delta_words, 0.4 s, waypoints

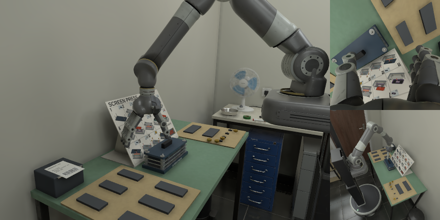R -67 342 904, 0 100 0, -92 0 -40, 152, tips 0 -92 176, 30 91 178, 0 90 178, -30 90 178. Base. Camera 481, 0 24 97, 100 -2 0

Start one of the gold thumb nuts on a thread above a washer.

R right 49 down 1 away 47 ccw 2 close 27t500516499i500479500m500480499r500481499
